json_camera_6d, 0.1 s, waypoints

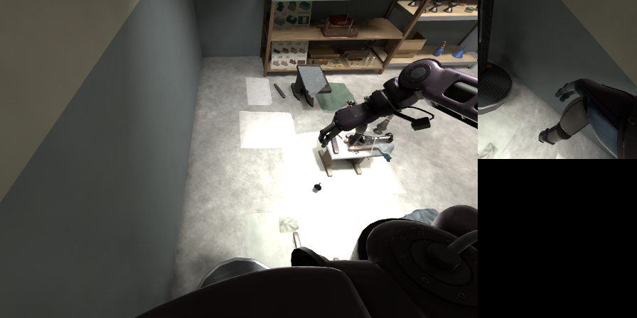R 270 -47 523, 0 56 83, -100 3 -2, 66, tips 13 0 104, 20 79 105, 5 78 105, -8 33 55, -18 33 50. Base. Head -18 56. Camera 624, 0 -56 -83
{"arm": {"position": [0.270, -0.047, 0.523], "rotation": [0.041, 0.827, -0.560, -0.999, 0.033, -0.025], "gripper": 0.066, "thumb": [0.013, 0.000, 0.104], "index": [0.020, 0.079, 0.105], "middle": [0.005, 0.078, 0.105], "ring": [-0.008, 0.033, 0.055], "little": [-0.018, 0.033, 0.050]}, "base": [0.000, 0.000, 0.000], "head": [-0.313, 0.979]}

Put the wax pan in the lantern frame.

{"arm": {"position": [0.270, -0.047, 0.523], "rotation": [0.039, 0.825, -0.564, -0.999, 0.032, -0.022], "gripper": 0.066, "thumb": [0.013, 0.000, 0.104], "index": [0.021, 0.078, 0.105], "middle": [0.005, 0.078, 0.105], "ring": [-0.008, 0.033, 0.055], "little": [-0.017, 0.033, 0.048]}, "base": [0.073, -0.004, -0.036], "head": [-0.311, 0.979]}
